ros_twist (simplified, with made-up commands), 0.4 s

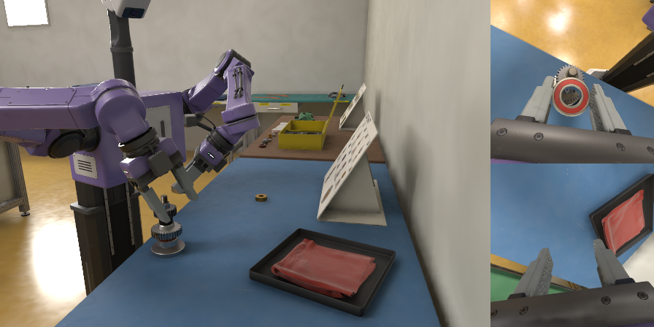R 530 -294 198, 25 32 -91, 24 89 38, 58. L 399 -145 177, -56 -43 -71, -62 79 1, 50. Base. Camera 1025 -782 466, -55 79 -27, 83 56 -2

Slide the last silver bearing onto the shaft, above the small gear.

right_twist: {linear: {x: 0.000, y: 0.000, z: 0.000}, angular: {x: 0.00, y: 0.00, z: 0.00}}
right_gripper: {position: 0.058}
left_twist: {linear: {x: -0.081, y: -0.064, z: -0.030}, angular: {x: 0.00, y: 0.00, z: 0.00}}
left_gripper: {position: 0.040}
cmd_vel: {linear: {x: 0.000, y: 0.000}, angular: {z: 0.000}}
